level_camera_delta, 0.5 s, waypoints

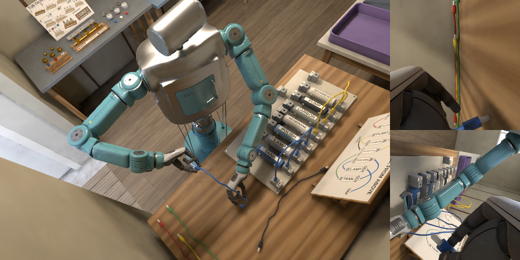R -165 837 284, 71 54 -46, 55 0 84, 2, tips 16 35 124, 16 60 126, 7 45 62. L -10 1097 201, 24 66 -71, 86 19 47, 18, tips 15 -24 125, 16 -70 125, 6 -44 74. Base. Camera 1147, -18 87 47, 98 20 0

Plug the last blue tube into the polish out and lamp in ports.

R500500500500500500498t502517494i502483494m500500500 L507515482499500500499t500500500i500500500m500500500 B500500500
